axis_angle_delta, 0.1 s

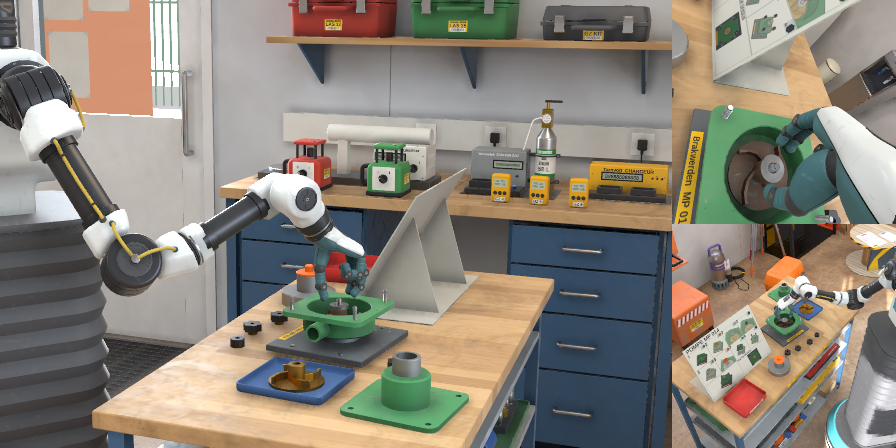R 509 -372 106, 0 0 -100, 100 9 0, 47, tips 14 16 124, 24 78 125, 7 78 126, -10 41 66, -21 39 60. Base. Camera -380 -1958 615, 48 86 -20, 87 -49 1

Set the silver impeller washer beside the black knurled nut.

position: 0.1 -0.1 -1.9; rotation: -0.96 0.21 -0.17 0.3; thumb: 0.0 0.0 0.0; index: 0.0 0.0 0.0; middle: 0.0 -0.1 0.0; ring: 0.0 0.0 0.0; little: 0.0 0.0 -0.1
base: 0.0 0.0 0.0
